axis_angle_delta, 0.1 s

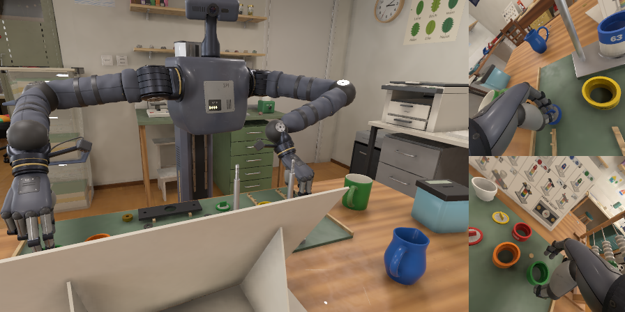R 382 -560 72, 0 0 -100, 99 -11 0, 65, tips 15 7 124, 24 87 125, 6 87 125, -10 41 66, -21 39 60. L 463 72 34, 0 0 -100, -99 -16 0, 1, tips 15 -39 124, 23 -55 125, 6 -55 125, -10 -40 65, -21 -39 58. Base. Camera 977 -500 411, -79 53 -31, 55 84 2

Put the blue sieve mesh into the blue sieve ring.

right position: -0.1 -0.5 -0.7; rotation: -0.94 -0.25 -0.24 0.2; gripper: 6.5; thumb: 0.0 0.0 0.0; index: 0.0 -0.1 0.0; middle: 0.0 -0.1 0.0; ring: 0.0 0.0 0.0; little: 0.0 0.0 0.0
left position: 0.0 -1.6 2.0; rotation: 0.02 0.01 -1.00 0.5; gripper: 0.0; thumb: 0.1 -0.7 -0.2; index: 0.0 0.4 -0.1; middle: 0.0 0.4 -0.2; ring: 0.0 0.0 -0.3; little: 0.1 -0.1 -0.3
base: 0.0 0.0 0.0
